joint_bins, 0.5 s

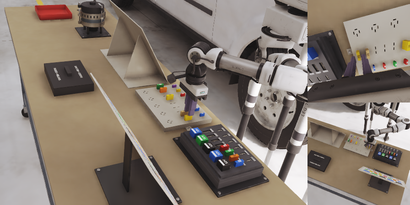R joints -72 100 83 124 77 90 -54, 626 55 43, -1 0 -100, 0 -100 0, 18. Torso joints 588. Base. Camera 1222 896 687, -40 -75 -52, -90 42 9

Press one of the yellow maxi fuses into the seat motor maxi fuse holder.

128 124 137 130 137 123 127 42 128 128 128 128
